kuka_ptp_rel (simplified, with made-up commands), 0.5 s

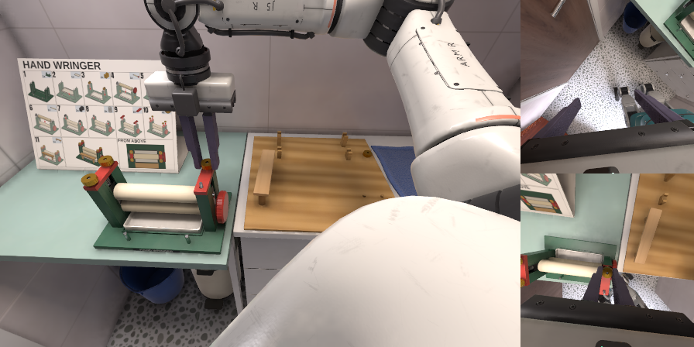R joints 119 51 -107 102 -71 92 100, 449 -257 1041, 0 0 -100, -78 -62 0, 22. L joints -12 129 43 110 135 -98 42, 335 285 1177, 0 0 -100, 0 -100 0, 128. Torso joints 359. Base. Head -48 42. Camera 126 -62 1335, 50 -55 -67, -74 -67 0

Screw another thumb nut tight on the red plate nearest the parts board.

R: PTP_REL {A1 0.62, A2 0.03, A3 -0.70, A4 0.05, A5 0.24, A6 -0.22, A7 13.67}
R: GRIP(34.5)
L: PTP_REL {A1 0.05, A2 0.02, A3 0.04, A4 -0.01, A5 0.05, A6 -0.05, A7 0.03}
